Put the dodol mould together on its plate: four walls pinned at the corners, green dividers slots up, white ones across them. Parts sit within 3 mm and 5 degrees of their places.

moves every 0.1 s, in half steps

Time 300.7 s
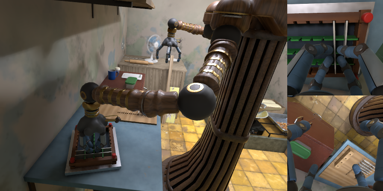C525 R559590636500600500478500402157t500411679i589500679m500588679r412500679e649534686 L453647415501600501584500446021t500520679i521500679m500479679r480500679e543555367

L521456542500518500500t500497498i496500498m500504498r504500498e488472497
L535466580500536500500t500498500i499500500m500502500r502500500e481478503
L546482607500548500500t500498499i498500499m500503499r503500499e473492512
L552494618500554500500t500495498i494500497m500506497r507500497e465498520
L554498619500554500500t500501500i500500501m500500501r499500500e457496525
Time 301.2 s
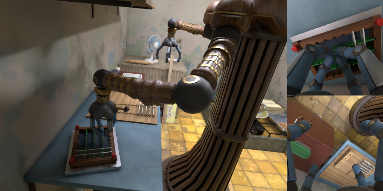C525 R559590636500600500478500402157t500411679i589500679m500588679r412500679e649534686 L463640437500600500561500420013t500516678i517500677m500484677r484500678e538550368

L556498619501554498500t500502501
L554498619501556498500
L554498619500556500500
L554500619502554501500e437502551
L554500619503554499500e431500560
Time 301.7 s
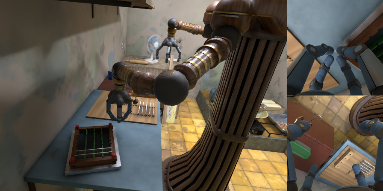C525 R559590636500600500478500402157t500411679i589500679m500588679r412500679e649534686 L476640467500600499517499402016t500518679i518500679m500482679r482500678e523550379

L554498617501554498500e429504570
L554498619500554500500e428506578
L554498619502554501500e430508588
L554500619503556499500e431506595
L554500617503556499500e434504604
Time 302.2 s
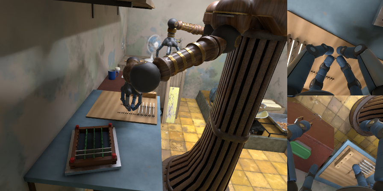C525 R559590637500600500478500402157t500411679i589500679m500588679r412500679e649534686 L492640503500600499460499408016t500518679i518500679m500482679r482500678e503551402

L553502616502554501500e440506609
L548510606502548501500e452510608
L542520590502542501500
L529528558503528499500
L514530528503514499500
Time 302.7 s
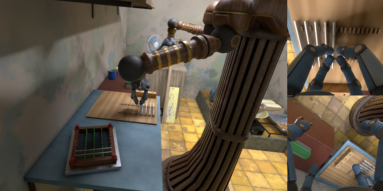C525 R559590637500600500478500402157t500411679i589500679m500588679r412500679e649534686 L503643529500600499427499431016t500518679i518500679m500482679r482500678e492554428

L506520507
hold
hold
hold
L503514497
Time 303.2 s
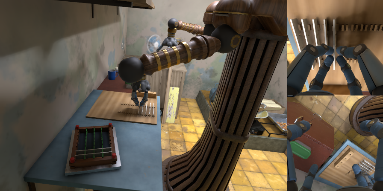C525 R559590637500600500478500402157t500411679i589500679m500588679r412500679e649534686 L504647531500600500425500434016t500518679i518500679m500482679r482500678e492556429

L505530498
L501534498
L497528497t500497500i498500500m500503500r502500501
L497516497t500495500i495500500m500505500r504500501
Lt500495500m500506500r505500500
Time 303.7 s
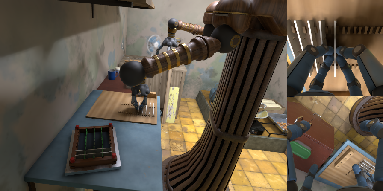C525 R559590637500600500478500402157t500411679i589500679m500588679r412500679e649534686 L504654531500600500425500434012t500516679i517500679m500484679r483500679e493560430

L501500498t500495500i495500500m500506499r506500499
Lt500501500i499500500m500501499r506500500
Lt500497498i496500498m499505497r504500498
Lt500494496i491501494m499510494r507500495
Lt500491495i487501492m499514492r511499492
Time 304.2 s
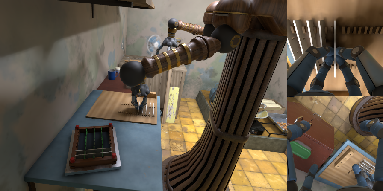C525 R559590637500600500478500402157t500411679i589500679m500588679r412500679e649534686 L504654531500600500425500434008t500514679i514499679m501486679r487501679e493560430

L503494497
L503478497
L500458496i489501494
L492438479500492500500m499512494e493464480
L481430457500480500500
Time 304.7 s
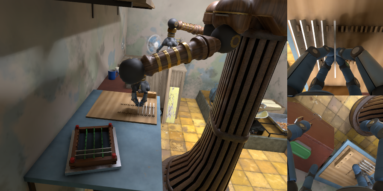C525 R559590637500600500478500402157t500411679i589500679m500588679r412500679e649534686 L503646529500600500427500432006t500513678i513499678m501487679r488501678e492555427

L465446424500464500500
L452472393500450500500
L447490380500442500500e555492391
L445498379498440499500e558492399
L444500381498442499500e563498408
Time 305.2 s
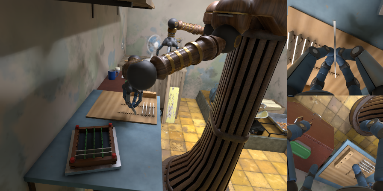C525 R559590636500600500478500402157t500411679i589500679m500588679r412500679e649534686 L490638502500600500465500406006t500513678i513499678m501488679r488501678e504551400

L444500382500442500500i489502494r510498495e567500415
L446498381500442500500e567500424
L446498381498442499500e563498434
L444500381497442501500e559498445
L444500381499442502500e555498454
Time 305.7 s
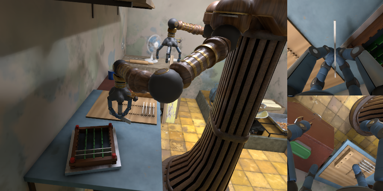C525 R559590636500600500478500402157t500411679i589500679m500588679r412500679e649534686 L474638470500600500520500402006t500513678i513500678m501488679r487501679e523551379

L446500381500442500500
L446498381498442499500
L444498382497442501500r510497494
L446500383499442502500e533500479
L451504392499446502500e524500484
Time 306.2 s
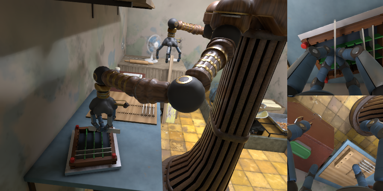C525 R559590636500600500478500402157t500411679i589500679m500588679r412500679e649534686 L459639437501600501569500428006t500513678i513500678m501488679r488501678e536552370

L458510406497454501500e514504493
L472520438497470501500e506512501
L486524468499484502500e503514503
L497518488
L501504498
